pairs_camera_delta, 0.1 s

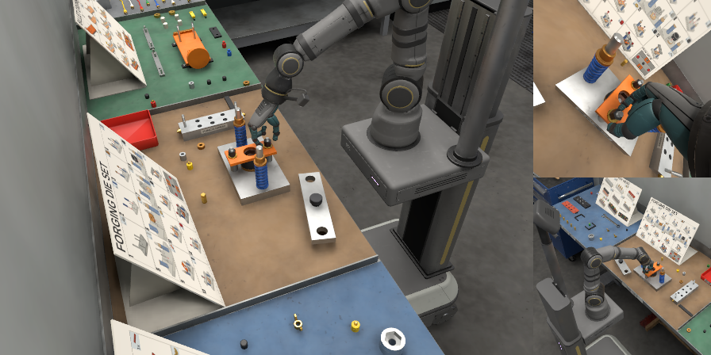R 2 -95 1173, 22 66 72, -90 43 -11, 17, tips 13 19 104, 13 60 105, 5 37 62. Base. Camera 825, -5 -73 -69

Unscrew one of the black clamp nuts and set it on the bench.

position x=+0 y=+0 z=-1 rotation rx=+1.9 ry=+22.9 rz=+22.3 grip=-1 thumb thumb_x=+0 thumb_y=+0 thumb_z=+0 index index_x=+1 index_y=+0 index_z=+0 middle middle_x=+0 middle_y=+0 middle_z=+0 | base forward=+0 left=+0 turn_left=+0.0
